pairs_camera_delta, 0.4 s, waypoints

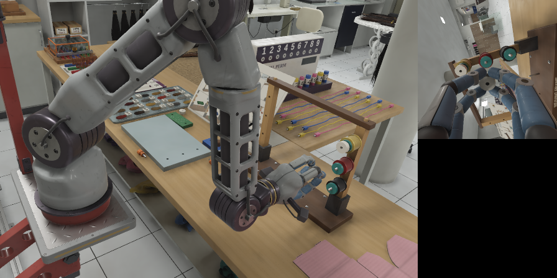R 250 80 808, 79 -21 57, -27 73 63, 1, tips 19 -8 146, 18 9 145, -18 10 146, -18 -10 146. Base. Camera 648, 8 -86 -51

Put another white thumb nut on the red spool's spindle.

position x=+4 y=+4 z=-8 rotation rx=-2.4 ry=+1.9 rz=-3.8 grip=-1 thumb thumb_x=+0 thumb_y=+1 thumb_z=+0 index index_x=+0 index_y=-3 index_z=-1 middle middle_x=+0 middle_y=-6 middle_z=-2 ring ring_x=+0 ring_y=+4 ring_z=-2 | base forward=+0 left=+0 turn_left=+0.0
